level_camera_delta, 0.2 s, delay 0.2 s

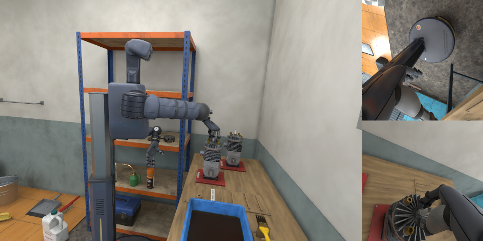R 233 329 1136, 1 100 3, 76 1 -65, 16, tips 15 33 124, 23 62 125, 6 65 125, -10 43 56, -22 42 51. L -134 483 1114, 42 40 -81, 60 -80 -9, 96, tips 15 12 123, 21 -106 124, 4 -106 125, -13 -107 122, -28 -104 102. Base. Camera 602, 1 18 98, 100 -5 0

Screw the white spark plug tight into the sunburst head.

R499501498499458500509t500495500i500505500m500503500r500500500l501499500 L500500499 B500500500
